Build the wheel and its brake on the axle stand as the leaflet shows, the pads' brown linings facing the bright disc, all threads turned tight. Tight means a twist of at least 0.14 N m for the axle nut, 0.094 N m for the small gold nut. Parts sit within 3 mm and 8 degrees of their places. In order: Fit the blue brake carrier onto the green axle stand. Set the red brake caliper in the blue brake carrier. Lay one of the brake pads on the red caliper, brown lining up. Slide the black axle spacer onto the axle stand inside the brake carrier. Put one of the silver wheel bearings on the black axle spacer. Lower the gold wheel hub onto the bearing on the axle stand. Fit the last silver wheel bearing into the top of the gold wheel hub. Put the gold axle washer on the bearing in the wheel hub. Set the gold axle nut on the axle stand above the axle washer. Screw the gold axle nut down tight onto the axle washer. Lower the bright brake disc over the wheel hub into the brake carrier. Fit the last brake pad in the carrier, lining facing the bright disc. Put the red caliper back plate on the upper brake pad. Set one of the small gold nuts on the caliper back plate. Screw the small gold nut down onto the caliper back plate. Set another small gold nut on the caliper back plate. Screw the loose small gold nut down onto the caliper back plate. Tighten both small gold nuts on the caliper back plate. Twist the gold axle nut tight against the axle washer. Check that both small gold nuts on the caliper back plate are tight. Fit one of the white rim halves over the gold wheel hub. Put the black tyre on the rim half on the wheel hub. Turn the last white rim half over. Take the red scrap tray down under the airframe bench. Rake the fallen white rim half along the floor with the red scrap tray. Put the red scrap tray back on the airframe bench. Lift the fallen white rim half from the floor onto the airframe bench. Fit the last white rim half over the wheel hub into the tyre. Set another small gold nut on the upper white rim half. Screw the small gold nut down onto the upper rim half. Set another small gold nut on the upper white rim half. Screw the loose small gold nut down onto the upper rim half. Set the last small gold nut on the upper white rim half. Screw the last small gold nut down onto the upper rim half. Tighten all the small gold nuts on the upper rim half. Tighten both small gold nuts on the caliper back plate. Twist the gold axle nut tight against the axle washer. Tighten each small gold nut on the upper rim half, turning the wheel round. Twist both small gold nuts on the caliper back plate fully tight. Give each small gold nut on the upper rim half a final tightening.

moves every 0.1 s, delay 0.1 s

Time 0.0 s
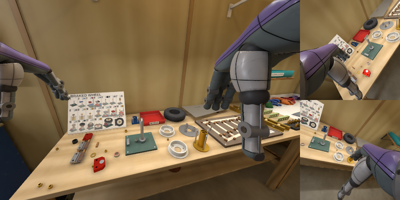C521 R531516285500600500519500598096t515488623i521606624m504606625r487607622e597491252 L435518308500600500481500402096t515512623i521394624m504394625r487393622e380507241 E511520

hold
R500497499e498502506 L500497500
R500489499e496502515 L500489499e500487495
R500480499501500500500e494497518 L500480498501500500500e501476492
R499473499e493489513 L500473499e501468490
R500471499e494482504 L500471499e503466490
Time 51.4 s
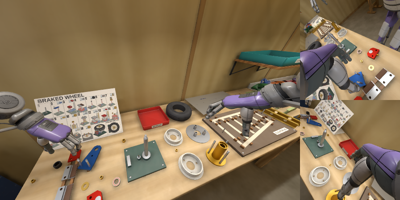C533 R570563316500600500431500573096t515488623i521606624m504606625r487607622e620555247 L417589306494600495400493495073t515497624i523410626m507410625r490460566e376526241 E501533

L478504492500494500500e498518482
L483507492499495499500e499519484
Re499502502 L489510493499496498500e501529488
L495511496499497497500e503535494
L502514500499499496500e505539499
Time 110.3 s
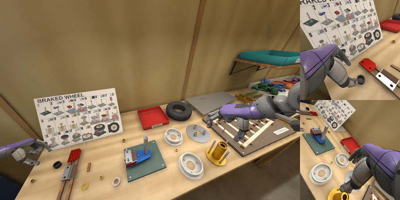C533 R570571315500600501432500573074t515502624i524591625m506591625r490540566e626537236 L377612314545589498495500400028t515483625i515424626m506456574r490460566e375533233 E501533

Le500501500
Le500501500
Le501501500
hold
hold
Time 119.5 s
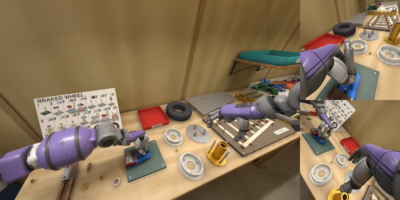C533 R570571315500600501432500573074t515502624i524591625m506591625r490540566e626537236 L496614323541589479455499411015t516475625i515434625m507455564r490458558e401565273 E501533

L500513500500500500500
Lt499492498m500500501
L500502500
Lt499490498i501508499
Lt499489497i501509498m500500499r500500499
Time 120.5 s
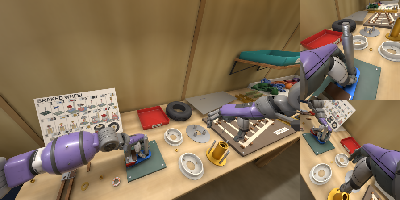C533 R570571315500600501432500573074t515502624i524591625m506591625r490540566e626537236 L496620323541588479455499411016t516475624i515434625m507455564r490458557e402567273 E501533

Lt500502500i500497500
Lt500506500i500492500m500500501r500501501
Lt499507500i500490500m500500502r500501504
Li500491501m500501507r500501505
Lt498504500m500501507r500501505
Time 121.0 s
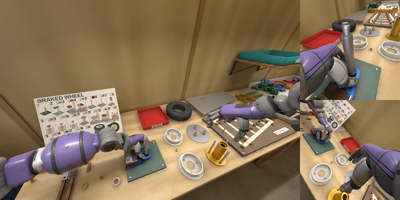C533 R570571315500600501432500573074t515502624i524591625m506591625r490540566e626537236 L496620323541589478455499411025t517481624i515426625m507456567r490459561e402567273 E501533

Li500501500r500501504
Lm500500503
Lt497503500
Lr500500501
hold
L499499500t497505500i500499500
L499491500
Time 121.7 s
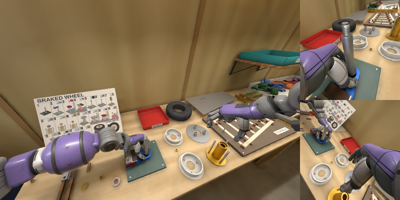C533 R570571315500600501432500573074t515502624i524591625m506591625r490540566e626537236 L496620323541588478455499411027t516482624i515425625m507456574r490460566e402567273 E501533

L500479500t497504500
L500466500t500499500
L500457500t502497500
L500453500e494478508
L501453500t501498500
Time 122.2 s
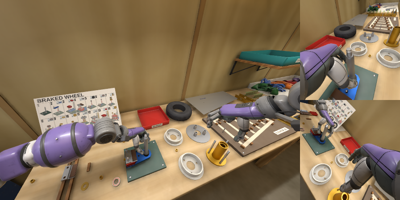C533 R570571315500600501432500573074t515502624i524591625m506591625r490540566e626537236 L496605323541589479455499411029t514485624i515424625m507456574r490460566e400563274 E501533

L500452500
L499453500
L493455496500502500500
L484460491500505500500
L469474483500510500500
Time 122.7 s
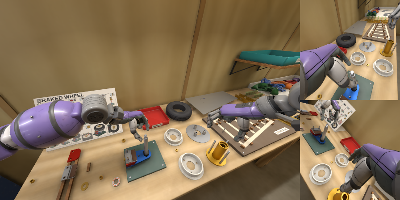C533 R570571315500600501432500573074t515502624i524591625m506591625r490540566e626537236 L494581322541589478454499411028t515483624i515424625m507456574r490460566e397552277 E501533

L457489477500513500500
L453505474500514500500
L457516476500513500500
L463527480500511500500
L469535483500510500500
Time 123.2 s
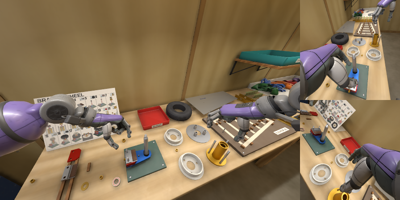C533 R570571315500600501432500573074t515502624i524591625m506591625r490540566e626536236 L473580310535589471436500423028t515483624i515424625m507456574r490460566e384545261 E501533

L476541487500508500500
L481543490500506500500e496502487
L485543491500504501500
L486544492500504501500
L487542493500504501500
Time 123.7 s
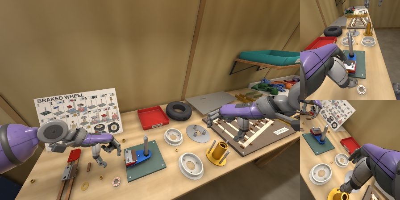C533 R570571315500600501432500573074t515502624i524591625m506591625r490540566e626537236 L462602304531589467427500431028t515483624i515424625m507456574r490460566e380546251 E501533

L490534494500503500500
L494520496
L498508498
hold
L500500500
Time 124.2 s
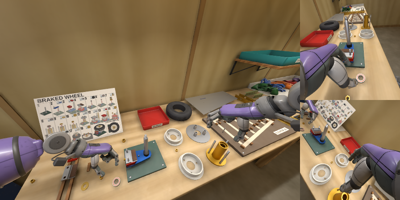C533 R570571315500600501432500573074t515502624i524591625m506591625r490540566e626537236 L459614302530589466425500434028t515483624i515424625m507456574r490460566e380549249 E501533

L501501500
L505508495
L510518489500501500500
L513524486
L511526488
L507526492
